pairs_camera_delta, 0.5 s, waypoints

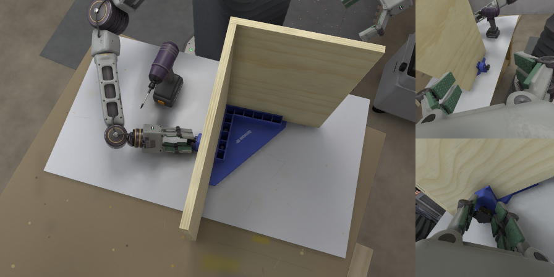R -71 7 1209, 97 5 22, -16 86 48, 40. L 413 -337 1026, -77 42 48, -28 -90 33, 112. Camera 1207, 0 -31 -95

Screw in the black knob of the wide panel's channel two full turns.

R: position x=-1 y=+0 z=-1 rotation rx=+2.9 ry=+0.7 rz=-0.6 grip=+11 | L: position x=+0 y=+0 z=+0 rotation rx=+0.0 ry=+0.0 rz=+0.0
